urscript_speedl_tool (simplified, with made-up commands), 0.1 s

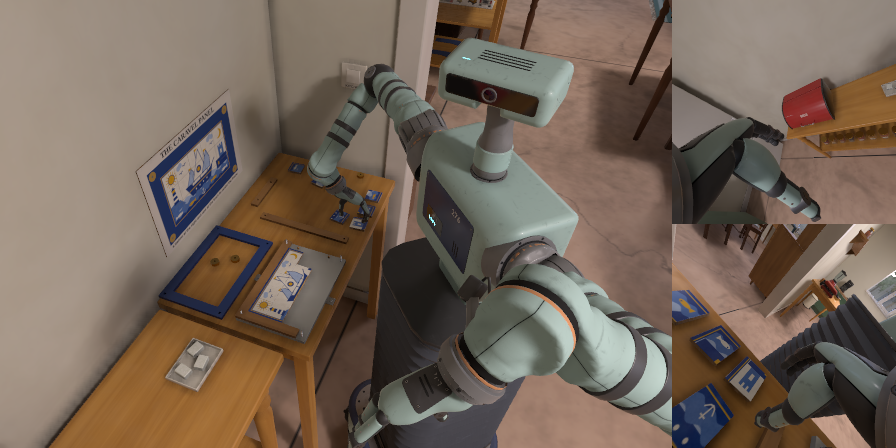R 54 1028 1098, -1 100 0, 95 1 -32, 60, tips 13 3 105, 17 76 105, 3 76 105. L 69 517 219, 0 100 0, 95 0 31, 81, tips 13 10 103, 18 -89 104, 3 -90 105. Base. Camera 1092, 0 70 72, 100 0 0

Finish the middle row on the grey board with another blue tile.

right: speedl(in_tool([0.080, 0.034, 0.025, 0.00, 0.00, 0.00]), a=5)
right: rq_move(64)
right: set_thumb([0.000, 0.000, 0.000])
right: set_index([0.000, 0.000, 0.000])
right: set_middle([0.000, 0.000, 0.000])
left: speedl(in_tool([0.001, 0.007, 0.000, 0.00, 0.00, 0.00]), a=5)
left: rq_move(0)
left: set_thumb([0.000, 0.000, 0.000])
left: set_index([0.000, 0.000, 0.000])
left: set_middle([0.000, 0.000, 0.000])
set_base([0.000, 0.000, 0.00])
